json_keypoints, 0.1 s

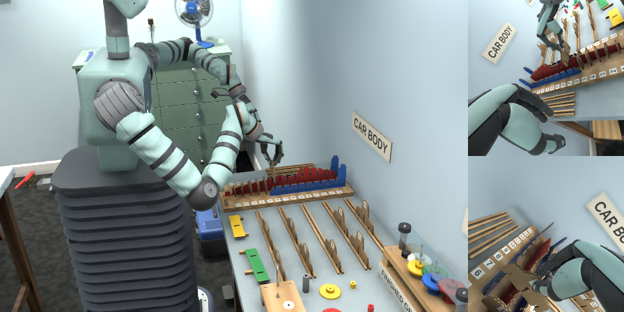R 460 -35 105, 6 -1 -100, 99 9 6, 0, tips 13 33 104, 18 45 105, 4 44 106. L 407 193 137, 0 0 -100, -70 71 0, 30, tips 12 -18 105, 18 -60 106, 4 -61 105. Base. Camera 265 -1309 751, 5 90 -43, 100 -8 -5
{"right": {"points": [452.3, -33.9, 224.3, 449.6, -36.0, 103.9, 469.5, -34.2, 105.1], "thumb": [13.0, 32.6, 104.3], "index": [18.3, 44.9, 104.7], "middle": [3.8, 44.1, 105.9]}, "left": {"points": [407.5, 193.0, 256.8, 389.9, 210.7, 136.8, 425.0, 175.3, 136.8], "thumb": [12.5, -18.0, 104.8], "index": [17.9, -60.2, 106.0], "middle": [3.6, -60.5, 105.5]}, "base": [0.0, 0.0, 0.000]}

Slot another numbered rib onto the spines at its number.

{"right": {"points": [451.4, -29.6, 222.7, 449.1, -35.6, 102.5, 469.1, -33.1, 103.7], "thumb": [13.6, 43.5, 100.2], "index": [17.5, 39.0, 102.6], "middle": [4.1, 39.8, 104.0]}, "left": {"points": [407.5, 193.1, 256.8, 389.9, 210.9, 136.8, 425.1, 175.3, 136.8], "thumb": [12.2, -18.1, 104.8], "index": [17.9, -60.3, 106.0], "middle": [3.9, -60.9, 105.4]}, "base": [0.0, -0.1, 0.000]}
